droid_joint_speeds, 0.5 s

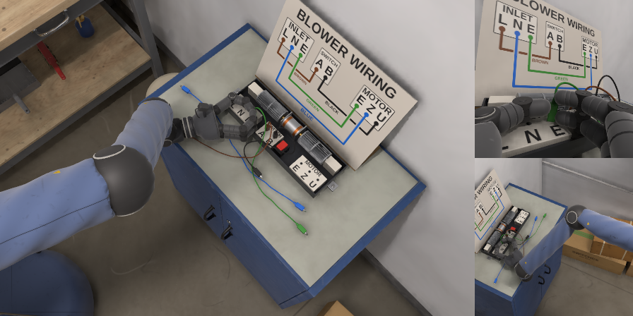R joints 78 23 -133 70 -50 -88 -89, 1008 -413 60, 80 -60 2, -60 -79 13, 5, tips 0 -16 159, 15 10 160, -15 13 161. Torso joints 901. Base. Camera 536 -736 1184, 28 23 -93, 64 -77 0

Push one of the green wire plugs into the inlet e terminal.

[0.00, 0.00, 0.00, 0.00, 0.00, 0.00, 0.00, 0.98, 0.000, -0.008, 0.002, 0.000, 0.007, 0.002, 0.000, 0.007, 0.001, 0.000, 0.000, 0.000, 0.000]
